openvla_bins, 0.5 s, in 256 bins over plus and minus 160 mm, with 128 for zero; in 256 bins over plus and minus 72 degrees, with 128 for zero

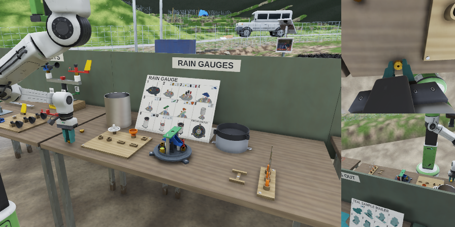R -541 141 1212, 0 95 32, 95 10 -28, 24. Base. Camera 548, 0 -95 -33

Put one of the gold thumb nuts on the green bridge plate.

153 60 97 128 123 126 0 128 128 128
